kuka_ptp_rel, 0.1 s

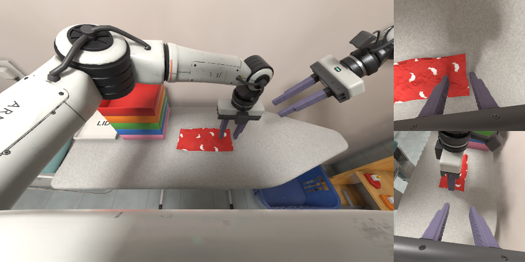R joints 93 70 -90 90 -51 80 107, 460 -277 1029, -1 64 -77, 100 1 -1, 44. L joints 96 -14 -106 66 -77 79 -103, 425 -123 911, -1 4 -100, 0 -100 -4, 46. Torso joints 384. Base. Head 0 55. Camera 142 0 1342, 57 0 -82, 0 -100 0

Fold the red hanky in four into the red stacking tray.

L: PTP_REL {A1 -0.33, A2 -0.08, A3 -0.36, A4 0.13, A5 -0.43, A6 -0.46, A7 0.24}
